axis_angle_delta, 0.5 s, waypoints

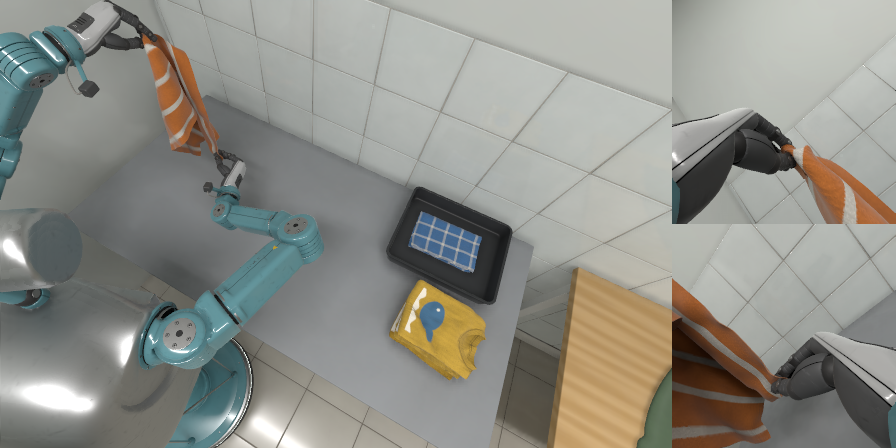R 665 -83 924, 63 78 -4, 78 -63 0, 0, tips 15 40 125, 19 52 126, 4 47 125. L 666 -16 1275, 68 -31 -67, -61 28 -74, 0, tips 15 -43 125, 24 -54 126, 4 -43 124. Base. Camera 67 -480 1692, 48 0 -88, 14 -99 7

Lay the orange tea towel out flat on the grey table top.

right position: -0.1 -0.1 0.1; rotation: 0.64 -0.76 -0.08 0.1; thumb: 0.3 2.1 -0.9; index: 0.0 -1.4 -0.6; middle: 0.1 -0.7 -0.4
left position: -0.2 -0.2 0.1; rotation: 0.54 -0.84 0.10 0.2; gripper: 0.0; thumb: 0.3 -2.3 -1.0; index: -0.4 1.6 -0.7; middle: 0.0 0.4 -0.2
base: -10.0 -5.3 -6.5
